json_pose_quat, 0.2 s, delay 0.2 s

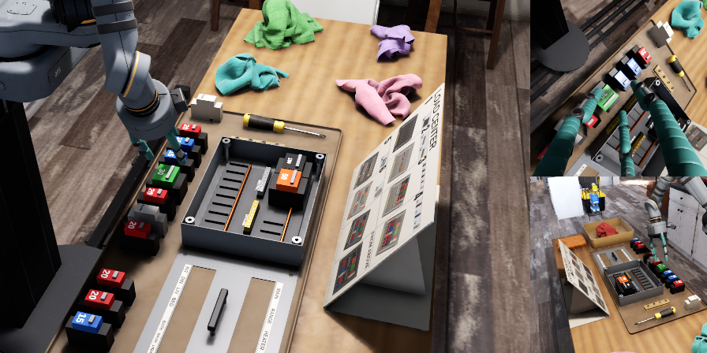R 421 -100 967, 1 47 -88, 0 88 47, 65. Base. Camera 838 -1136 1837, -15 75 -65, 97 22 3
{"arm": {"position": [0.421, -0.100, 0.967], "rotation": [0.008, 0.000, 0.971, 0.241], "gripper": 0.065}, "base": [0.000, 0.000, 0.000]}

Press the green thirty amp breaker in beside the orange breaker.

{"arm": {"position": [0.415, -0.101, 0.958], "rotation": [0.003, -0.001, 0.971, 0.240]}}
